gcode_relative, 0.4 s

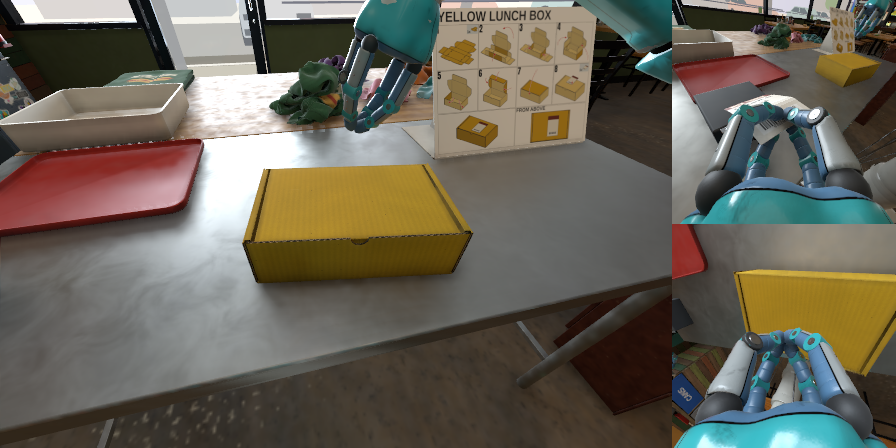R 480 -25 176, -2 37 -93, -66 -70 -27, 0, tips 0 -7 123, 7 0 124, 0 7 124, -7 0 124. L 207 504 126, 85 -51 -14, -22 -59 78, 0, tips 0 7 122, 9 0 121, 0 -6 122, -6 0 123. Base. Head 0 42. Camera 159 0 293, 74 0 -67, 0 -100 0

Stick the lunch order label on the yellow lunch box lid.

T1 G91 G1 X0.0 Y0.0 Z0.0 A0.0 B0.0 C0.0 S0.0
T1 M100 (middle) 0.0 0.9 0.7
T2 G91 G1 X66.8 Y-50.2 Z26.0 A-1.7 B8.0 C-4.7 S0.0
T2 M100 (thumb) -1.0 -0.8 -0.6
T2 M100 (index) -0.4 1.0 -0.4
